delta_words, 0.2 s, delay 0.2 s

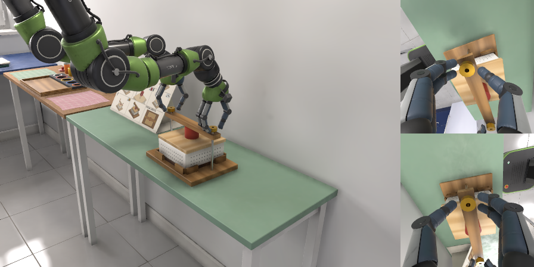R 50 444 1118, -3 100 -3, -84 -4 -55, 38, tips 0 -28 145, 12 27 147, -12 27 147. L -103 444 1310, -4 100 -1, 97 4 23, 38, tips 0 28 146, 12 -27 146, -12 -27 146. Base. Camera 631, 0 39 92, 100 -1 0

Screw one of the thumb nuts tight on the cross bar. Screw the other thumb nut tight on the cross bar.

R down 3 ccw 2 close 1t500500500i500500500m500500500 L down 3 ccw 2 open 1t500501500i500500500m500500500 B500500500
